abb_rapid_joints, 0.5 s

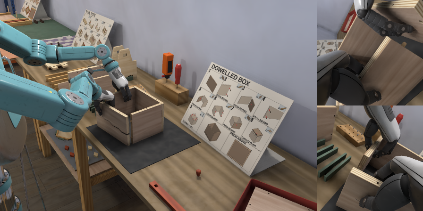R joints 55 -5 -87 72 23 -56 75, 434 173 90, -8 25 -97, 95 32 0, 5, tips 13 35 124, 21 54 125, 6 56 125. L joints 38 33 -33 72 70 -61 -68, 548 250 96, 25 8 -97, -31 95 0, 5, tips 15 -35 124, 21 -56 125, 6 -56 125. Torso joints 458. Base. Camera 240 -966 739, 32 82 -48, 93 -35 1
T_ROB_R: MoveAbsJ [55.4,-4.8,-86.9,72.1,23.4,-56.0,74.8], vmax, fine, tool0;
T_ROB_R: g_MoveTo 5.3;
T_ROB_R: Set_thumb [13.4,34.8,123.8];
T_ROB_R: Set_index [20.7,54.3,125.1];
T_ROB_R: Set_middle [6.3,56.0,125.5];
T_ROB_L: MoveAbsJ [38.4,33.4,-33.2,72.2,70.2,-61.4,-67.6], vmax, fine, tool0;
T_ROB_L: g_MoveTo 5.5;
T_ROB_L: Set_thumb [15.1,-35.5,123.5];
T_ROB_L: Set_index [20.6,-55.6,124.7];
T_ROB_L: Set_middle [6.5,-56.3,124.6];
Set_torso [457.6];
Set_base [0.0,0.0,0.0];

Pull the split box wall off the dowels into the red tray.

T_ROB_R: MoveAbsJ [55.2,-4.5,-86.9,72.9,23.3,-56.6,75.2], vmax, fine, tool0;
T_ROB_R: g_MoveTo 0.0;
T_ROB_R: Set_thumb [22.3,75.2,101.3];
T_ROB_R: Set_index [19.0,27.1,109.4];
T_ROB_R: Set_middle [5.1,38.5,115.8];
T_ROB_L: MoveAbsJ [38.1,33.7,-33.2,73.1,70.1,-61.4,-67.1], vmax, fine, tool0;
T_ROB_L: g_MoveTo 0.0;
T_ROB_L: Set_thumb [20.9,-73.9,101.5];
T_ROB_L: Set_index [19.5,-29.6,110.4];
T_ROB_L: Set_middle [5.3,-42.8,117.7];
Set_base [0.0,-0.1,0.0];
